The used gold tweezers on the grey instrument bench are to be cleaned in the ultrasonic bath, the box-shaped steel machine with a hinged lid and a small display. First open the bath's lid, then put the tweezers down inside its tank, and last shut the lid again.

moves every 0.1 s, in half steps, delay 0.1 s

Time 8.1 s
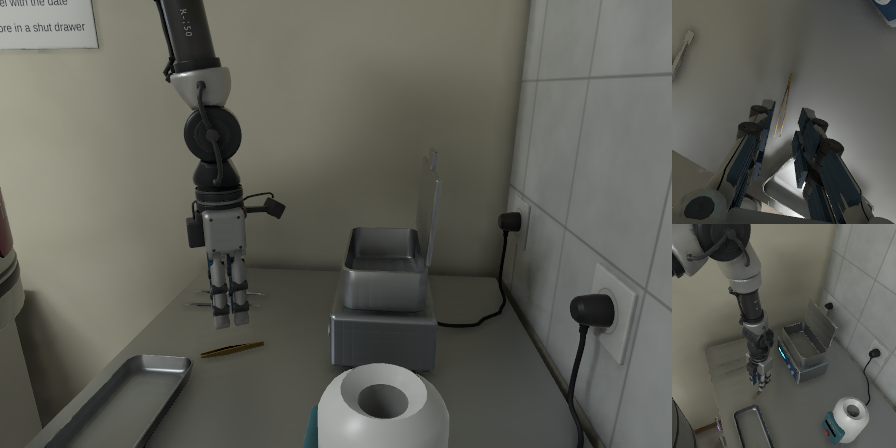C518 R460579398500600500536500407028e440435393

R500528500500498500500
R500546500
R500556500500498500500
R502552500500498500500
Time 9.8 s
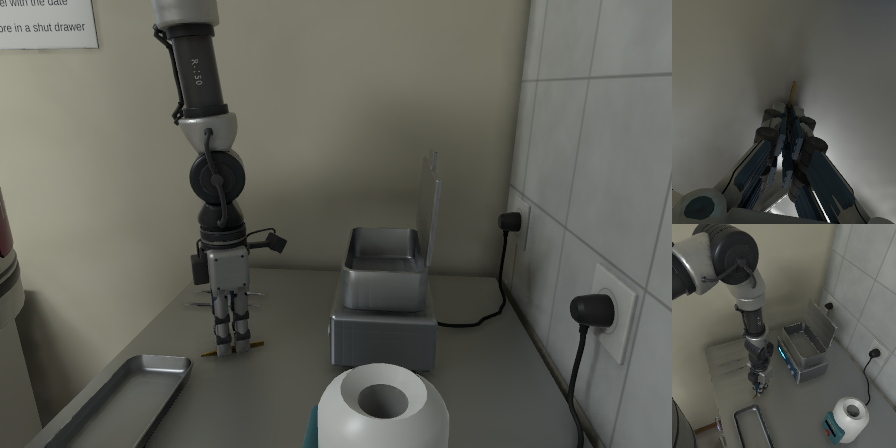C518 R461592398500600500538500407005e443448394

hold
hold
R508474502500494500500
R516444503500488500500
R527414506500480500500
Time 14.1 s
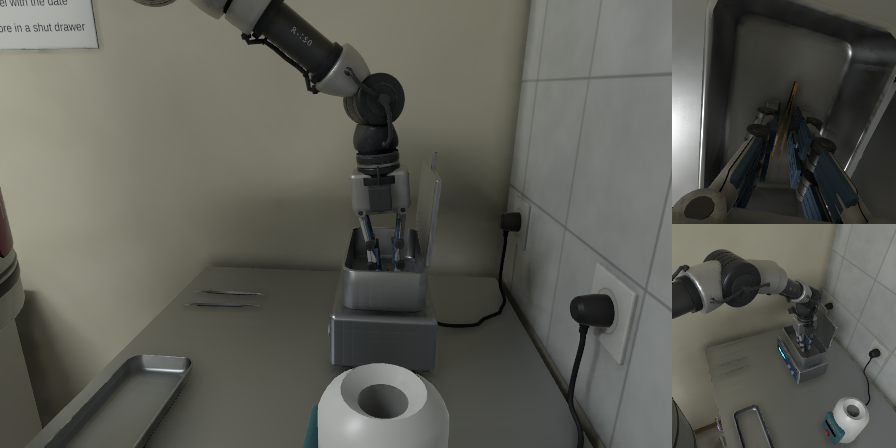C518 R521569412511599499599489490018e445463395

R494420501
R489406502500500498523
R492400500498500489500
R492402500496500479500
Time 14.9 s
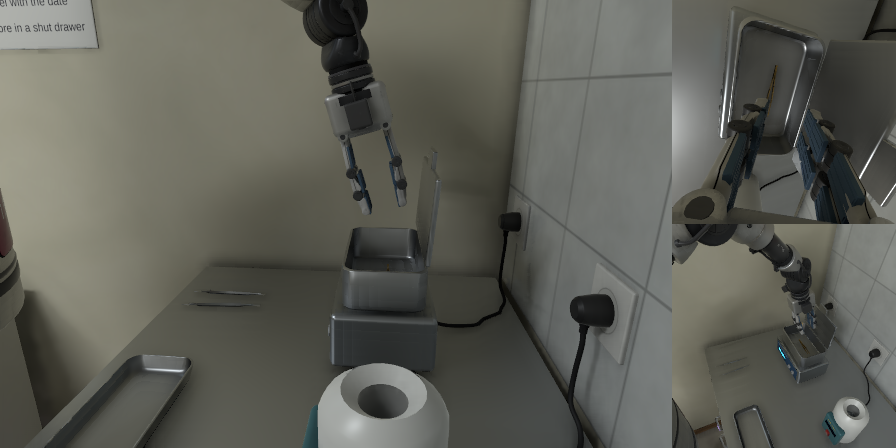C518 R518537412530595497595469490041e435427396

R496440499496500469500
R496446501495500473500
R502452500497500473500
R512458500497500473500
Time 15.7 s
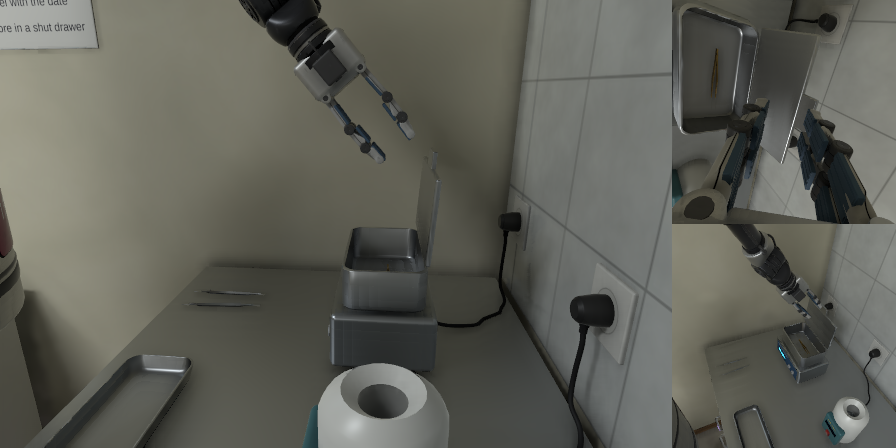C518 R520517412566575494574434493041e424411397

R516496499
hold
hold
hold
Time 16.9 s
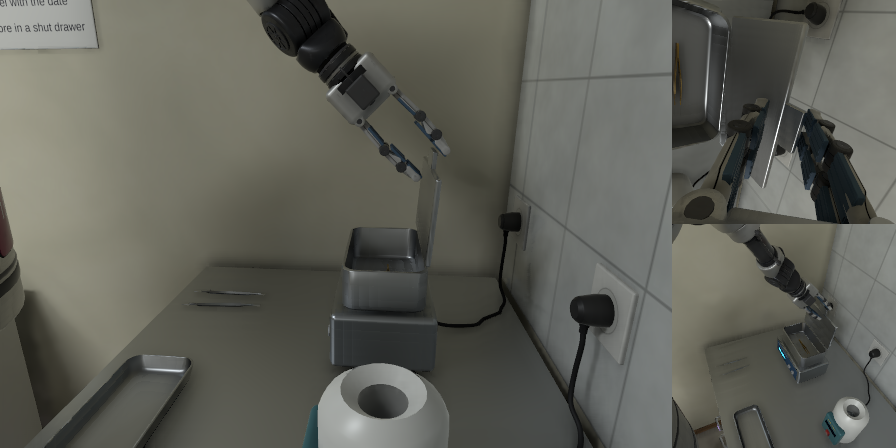C518 R532524411570571493571430493041e431421397

R429502508
R414510509499500496500
R410524510499500496500
R414538509499502496500
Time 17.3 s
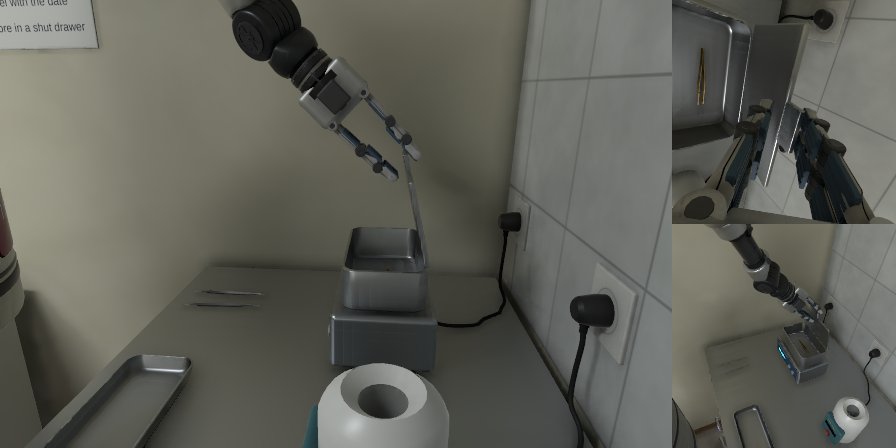C518 R521525412572569493569428493028e427416399

R425552507
R436564505498500498500
R450576504499500496500
R462586504
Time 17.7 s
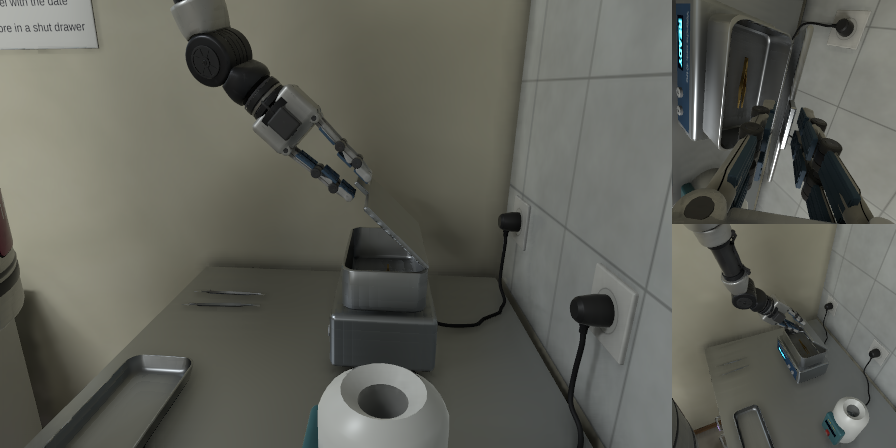C518 R505535413574567493567426493026e426417404

R479584504501500496500
R489576502
R496558499500500498500
R500540498
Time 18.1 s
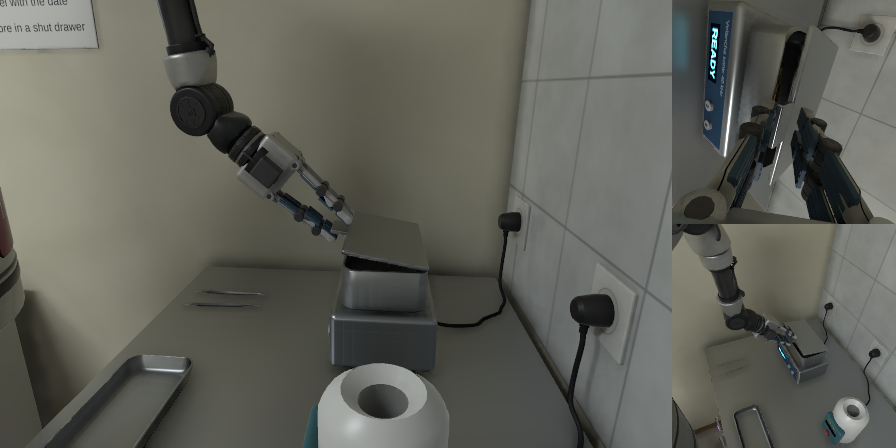C518 R500551414576565493565424493026e432430409

R500520500
R500506500
hold
hold
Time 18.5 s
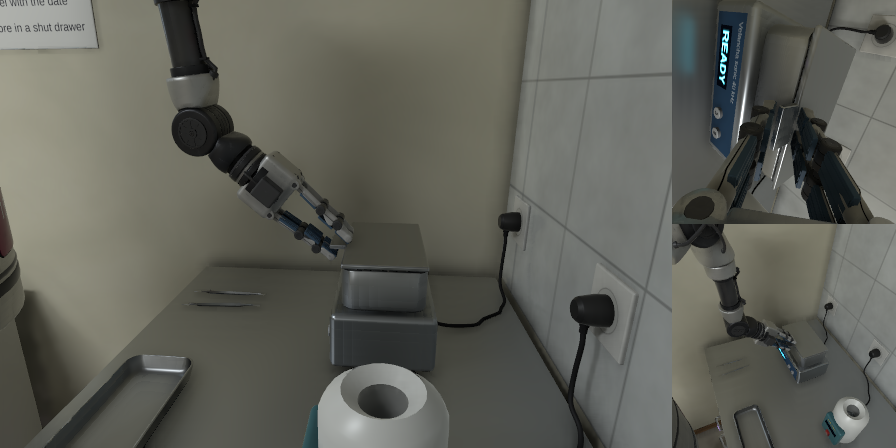C518 R500557414576565492564424493026e433435410

R484486501500500500514
R467470503500500500540
R450450506500500498540
R444438505500500498540
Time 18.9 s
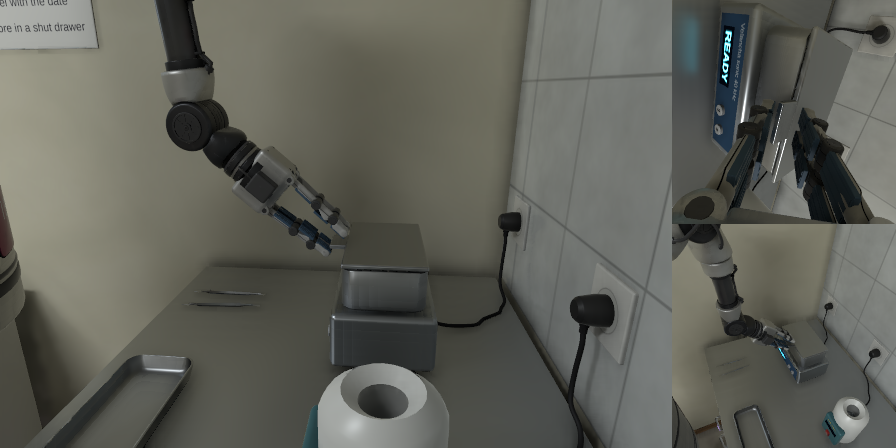C518 R496554414576565493564424493032e432432411

R442430504498500500540
R444426505498500500540
R454438505500500500540
R469456504500500500540
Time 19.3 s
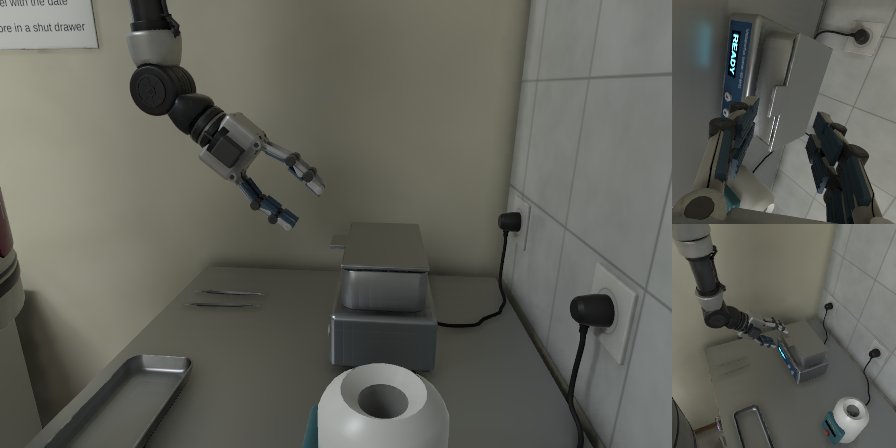C518 R485540415576564493564423494066e423418412

R485478501500500502540
R496494501500502502537
R500500500500502500500
hold
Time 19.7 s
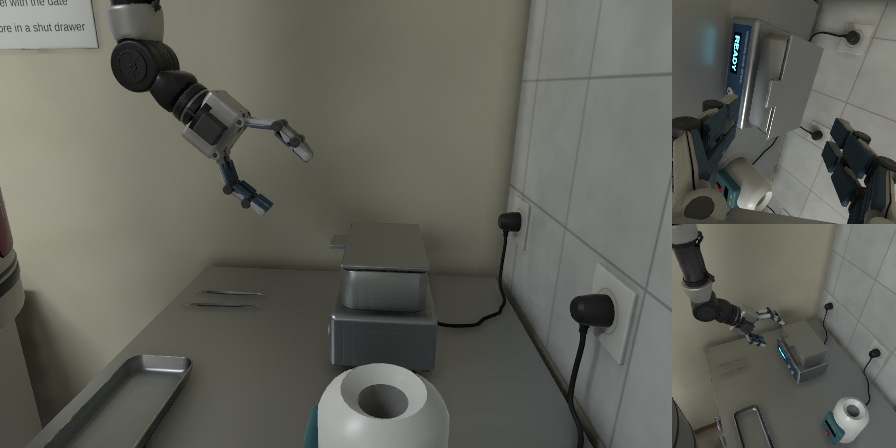C518 R480534416576565493564424494101e418412412

hold
hold
hold
hold
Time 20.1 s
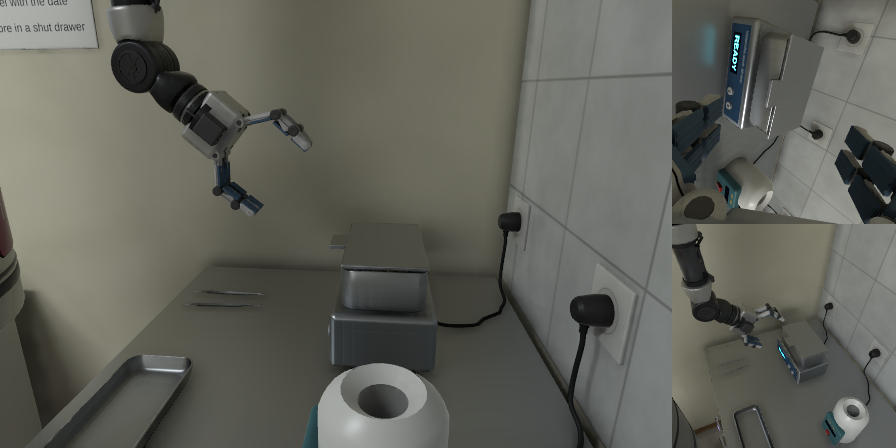C518 R480534416576564492564423493120e418412412

hold
hold
hold
hold
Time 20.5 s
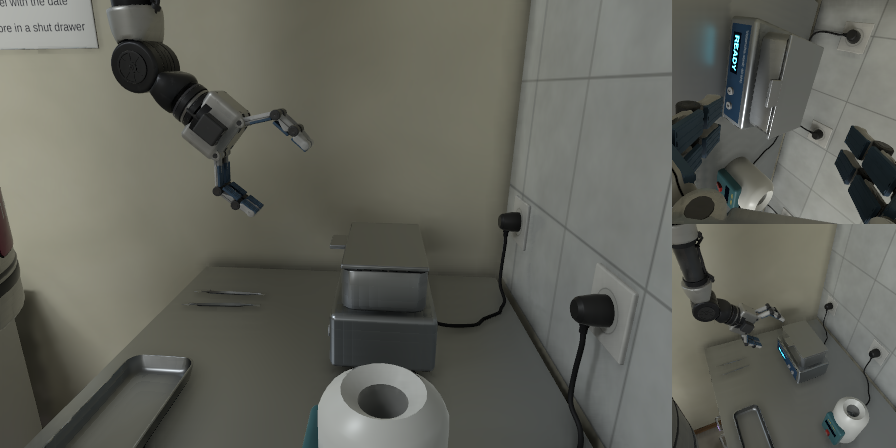C518 R480534416576564492564423493120e418412412

hold
hold
hold
hold
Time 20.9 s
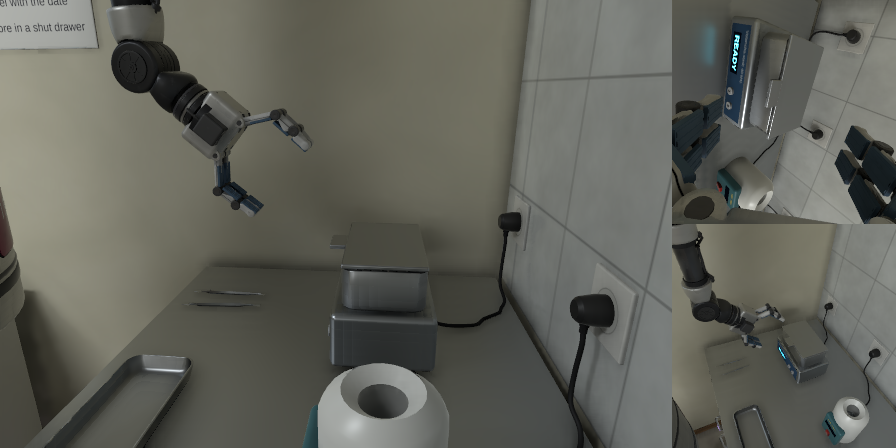C518 R480534416576564492564423493120e418412412

done
